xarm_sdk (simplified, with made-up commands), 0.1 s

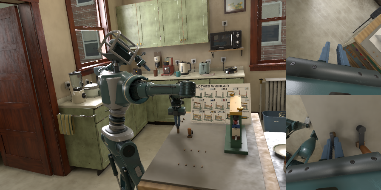R 316 -250 76, 0 0 -100, 60 -80 0, 8. L 531 392 386, 63 -16 -76, -25 -97 0, 20. Base. Camera -617 -1407 655, 49 84 -23, 85 -52 -10
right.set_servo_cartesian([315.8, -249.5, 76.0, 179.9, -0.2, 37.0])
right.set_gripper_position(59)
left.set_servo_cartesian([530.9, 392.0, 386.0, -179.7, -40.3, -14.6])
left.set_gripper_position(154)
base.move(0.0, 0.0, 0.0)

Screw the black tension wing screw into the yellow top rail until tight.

right.set_servo_cartesian([315.8, -249.5, 78.0, 179.9, -0.2, 37.0])
right.set_gripper_position(37)
base.move(-0.1, -0.2, 0.0)
